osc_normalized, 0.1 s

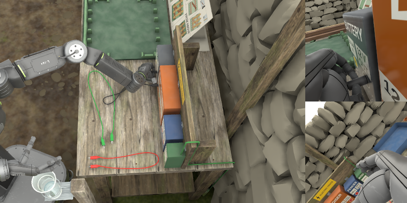R 401 23 452, 21 97 -14, 94 -23 -23, 81, tips 13 -10 103, 18 89 104, 3 90 105, -11 90 102, -24 88 86. L 548 654 53, 41 38 -83, 41 -89 -21, 1, tips 12 -30 89, 15 -50 93, 5 -38 52, -8 -36 47, -18 -35 43. Base. Camera 772 -194 1436, -11 45 -89, 94 35 6

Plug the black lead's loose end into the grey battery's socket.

[0.000, 0.000, 0.000, 0.000, 0.000, 0.000, -1.00, 0.000, 0.000, 0.000, 0.000, 0.000, 0.000, 0.000, 0.000, 0.000, 0.000, 0.000, 0.000, 0.000, 0.000, 0.000, 0.000, 0.000, 0.000, 0.000, 0.000, 0.000, 1.00, -0.007, 0.075, 0.044, -0.018, -0.088, 0.056, 0.000, 0.000, 0.000, 0.000, 0.000, 0.000, 0.000, 0.000, 0.000, 0.000, 0.000, 0.000]
